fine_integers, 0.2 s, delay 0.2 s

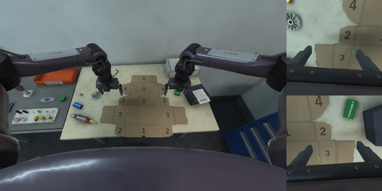R 513 -195 905, 0 0 -100, 5 -100 0, 110. L 514 194 904, 0 0 -100, -6 -100 0, 110. Base. Head 0 58. Camera 124 0 1503, 53 0 -85, 0 -100 0
51315,-19544,90472,-31402,-816,19,11000,51417,19408,90371,31371,-894,-49,11000,0,0,0,1,10136

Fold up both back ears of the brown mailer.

51520,-19865,82566,-31394,-669,20,7254,51896,19093,82561,31403,-1019,39,6471,-5,-4,0,-21,10130
